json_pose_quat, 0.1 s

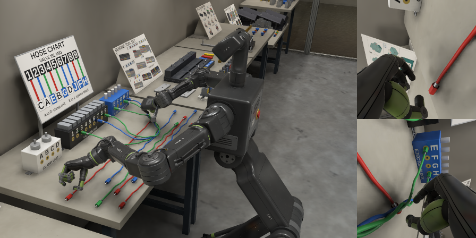R 506 -254 900, 7 -68 -73, 100 0 9, 13, tips 15 27 124, 15 67 125, 6 43 75, -10 40 66, -21 39 60. L 506 481 892, 6 67 -74, -100 2 -6, 18, tips 17 -24 107, 17 -71 108, 7 -43 75, -10 -40 66, -22 -39 59. Base. Camera -299 1544 1804, 31 -85 -43, -93 -36 5
{"right": {"position": [0.506, -0.254, 0.900], "rotation": [0.286, 0.668, 0.649, -0.226], "gripper": 0.013, "thumb": [0.015, 0.027, 0.124], "index": [0.015, 0.067, 0.125], "middle": [0.006, 0.043, 0.075], "ring": [-0.010, 0.040, 0.066], "little": [-0.021, 0.039, 0.060]}, "left": {"position": [0.506, 0.481, 0.892], "rotation": [0.277, -0.662, 0.657, 0.232], "gripper": 0.018, "thumb": [0.017, -0.024, 0.107], "index": [0.017, -0.071, 0.108], "middle": [0.007, -0.043, 0.075], "ring": [-0.010, -0.040, 0.066], "little": [-0.022, -0.039, 0.059]}, "base": [0.000, 0.000, 0.000]}

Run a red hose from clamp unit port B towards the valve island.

{"right": {"rotation": [0.285, 0.668, 0.649, -0.227], "index": [0.015, 0.066, 0.125]}, "left": {"position": [0.505, 0.481, 0.888], "rotation": [0.273, -0.660, 0.658, 0.237], "thumb": [0.016, -0.023, 0.106], "index": [0.018, -0.068, 0.108], "middle": [0.007, -0.044, 0.074], "little": [-0.021, -0.039, 0.059]}}
